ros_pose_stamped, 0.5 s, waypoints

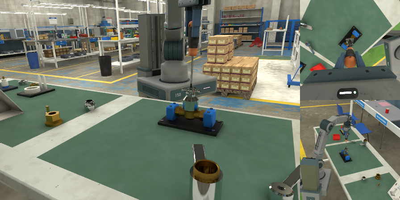R 459 -255 301, -1 -2 -100, -96 27 0, 31. Base. Camera 964 -731 325, -80 51 -32, 54 84 -4
pose: {position: {x: 0.4587, y: -0.2546, z: 0.3012}, orientation: {x: 0.603, y: -0.798, z: 0.005, w: 0.011}}
gripper: {position: 0.0310}
base: {forward: 0.0000, left: 0.0000, turn_left: 0.000}

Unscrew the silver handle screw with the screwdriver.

pose: {position: {x: 0.4591, y: -0.2552, z: 0.2992}, orientation: {x: 0.924, y: -0.383, z: 0.010, w: 0.001}}
gripper: {position: 0.0213}
base: {forward: -0.0002, left: 0.0000, turn_left: 0.000}
